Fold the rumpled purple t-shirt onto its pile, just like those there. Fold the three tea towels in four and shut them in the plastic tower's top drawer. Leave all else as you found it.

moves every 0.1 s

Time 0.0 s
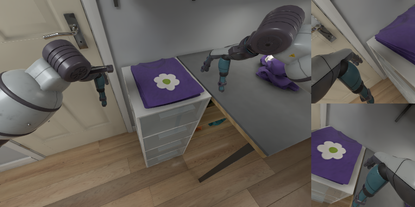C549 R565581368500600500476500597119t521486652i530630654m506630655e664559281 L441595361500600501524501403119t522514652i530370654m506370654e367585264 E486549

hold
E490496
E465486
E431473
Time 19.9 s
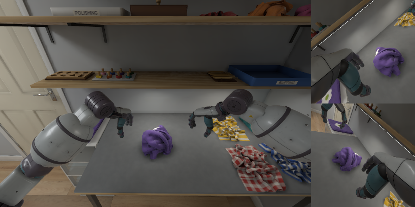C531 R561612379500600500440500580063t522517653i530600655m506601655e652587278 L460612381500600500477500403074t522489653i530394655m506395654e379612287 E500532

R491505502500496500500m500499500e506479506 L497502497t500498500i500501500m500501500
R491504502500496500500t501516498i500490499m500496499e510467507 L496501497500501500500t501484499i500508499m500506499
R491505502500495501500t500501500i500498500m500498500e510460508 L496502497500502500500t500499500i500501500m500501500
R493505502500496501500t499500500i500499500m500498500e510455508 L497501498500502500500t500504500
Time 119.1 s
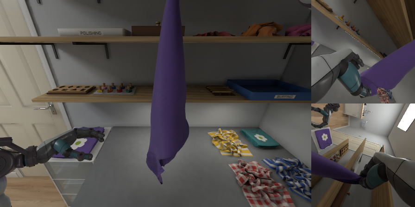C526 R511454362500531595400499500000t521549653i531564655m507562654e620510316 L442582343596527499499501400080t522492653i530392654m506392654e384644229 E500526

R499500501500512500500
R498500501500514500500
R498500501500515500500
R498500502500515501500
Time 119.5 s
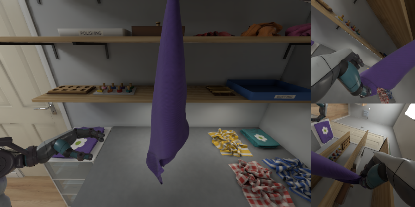C526 R511455363518531593402499519000t521549653i531564655m507562654e616503316 L442582343596526499499501400080t522492653i530392654m506392654e384644229 E500526

R499500502499515501500
R500500502499515500500
R499500502500514500500
R498500502500514500500
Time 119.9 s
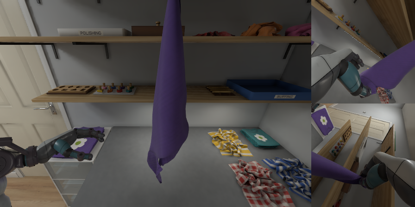C526 R512455364537532587408498540000t521549653i531564655m507562654e609496316 L442582343596526499499501400080t522492653i530392654m506392654e384644229 E500526

R498501502499515501500
R499500502499515501500
R499500502500514500500e485481497
R499500502500514500500e486475492
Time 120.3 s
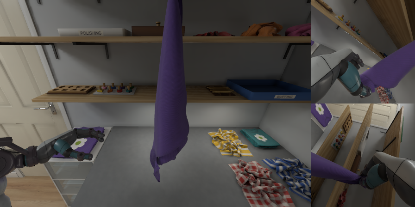C526 R512456365554534577419498558000t521548653i531564655m507562654e602489316 L442582343596526499499500400080t522492653i530392654m506392654e385644229 E500526

R500500502500515500500e487471488
R500501503499515500500e489471486
R499500503499514501500e488471485
R498498502500514501500e486471485
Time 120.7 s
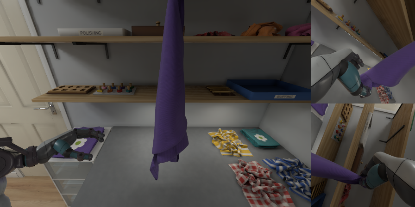C526 R513456365569535563433498574000t521548653i531564655m507562654e597476311 L442582343596526499499501400080t522492653i530392654m506392654e384644229 E500526

R500500503499514501500e485474486 L500500500
R500501504499514501500e484474485
R500500504499514501500e482475485
R500499503500514501500e481476485
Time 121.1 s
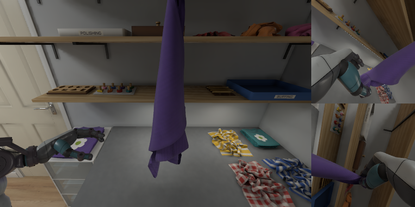C526 R513456366581536547451498587000t521548653i531564655m507562653e590465304 L442582343596526499499501400080t522492653i530392654m506392654e384644229 E500526

R500501503499514500500e480479487
R500500503499514500500e479479486
R500499504500514501500e479482488
R500500505500513501500e477481486
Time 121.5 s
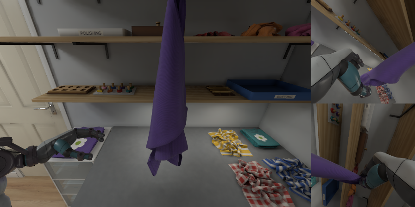C526 R514456367588537528470498596000t521548653i531564655m507562653e581457299 L442582343596526499499501400080t522492653i530392654m506392654e384644229 E500526

R501500504499513501500e475478481
R501500503499514501500e473478480
R501500503500514501500e471480481
R500499504500514501500e469482481
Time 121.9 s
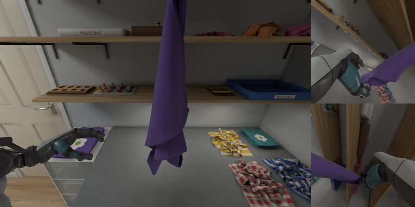C526 R515457368592538508491499600000t521548653i531564655m507562653e569448291 L442582343596526499499501400080t522492653i530392654m506392654e384644229 E500526

R501501504499513501500e470486485
R501500503500508500500e482492491
hold
R501501500
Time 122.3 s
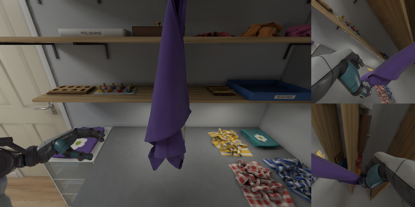C526 R515457369592539496504500600000t521548653i531564655m507562653e561444287 L442583343596526499499501400080t522492653i530392654m506392654e385644229 E500526

hold
hold
hold
R498500500
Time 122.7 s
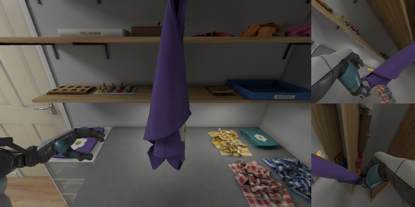C526 R515457368592539497504499600000t521548653i531564655m507562653e561444287 L442582343596527499499501400080t522492653i530392654m506392654e384644229 E500526

R498500500
hold
hold
hold
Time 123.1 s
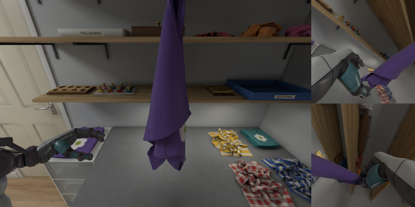C526 R515457368592539497504499600000t521548653i531564655m507562653e561444287 L442582343596526499499501400080t522492653i530392654m506392654e385644229 E500526

hold
hold
hold
hold
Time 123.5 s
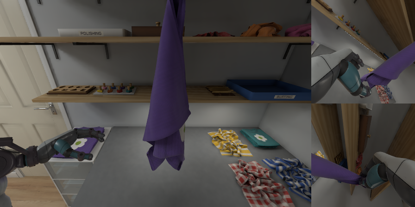C526 R515457368592539497504499600000t521548653i531564655m507562653e561444287 L442582343596527499499501400080t522492653i530392654m506392654e385644229 E500526

hold
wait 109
R501500497500492500500
R502501495500485500500
R505500492500482500500e536497487
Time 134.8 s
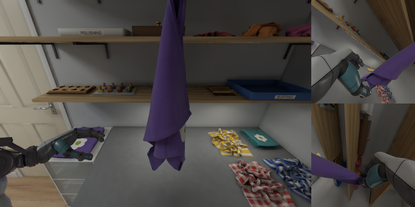C526 R515457368592538507493500600000t521548653i531564655m507562653e567444285 L442583343596526499499500400080t522492653i530392654m506392654e385644229 E500526

R506500492500481500500e537498487
R505500492500481500500e539502490
R504501493500481500500e542509499
R503502495500481500500e543517508
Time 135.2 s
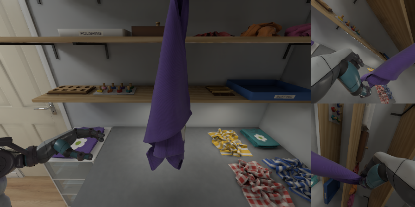C525 R516457366587537532465499594000t521548653i531564655m507562653e583445283 L442582343596526499499501400080t522492653i530392654m506392654e384644229 E500526

R504501496500482500500e543522511
R506502495500482500500e541526513
R506501494500482499500e540529514
R506499494501482499500e539530513
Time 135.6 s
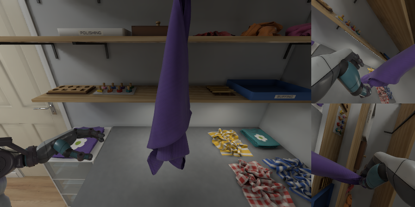C526 R518458364575536555441499581000t521548653i531564655m507562653e600455287 L442582343596527499499501400080t522492653i530392654m506392654e384644229 E500526

R505500494500482500500e537532514
R505501495500482500500e534533513
R506501496500482499500
R507502497500482499500
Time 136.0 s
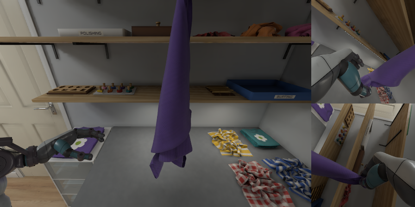C526 R519458363558535573422500562000t521548653i531564655m507562653e615468292 L442582343596527499499500400080t522492653i530392654m506392654e384644229 E500526

R506500495500481500500
R506501494500481500500
R507501495501481500500
R506501495501481500500
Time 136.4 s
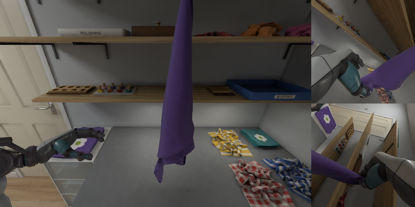C525 R521458361536533587408500539000t521548653i531564655m507562653e629479290 L442582343596527499499501400080t522492653i530392654m506392654e384644229 E500526

R506502496500481500500
R506501496500481501500e527526491
R506501496500481501500
R507501495500481500500
